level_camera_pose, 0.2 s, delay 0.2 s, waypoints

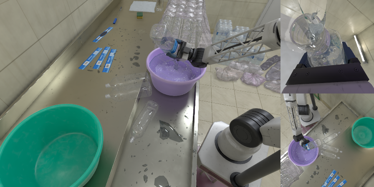R 168 528 794, -94 -32 12, -30 61 -73, 73. Camera 814, -1 76 65, 100 1 0
R542632449406468512470561427073

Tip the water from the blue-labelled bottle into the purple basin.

R542631449406467514469559425070
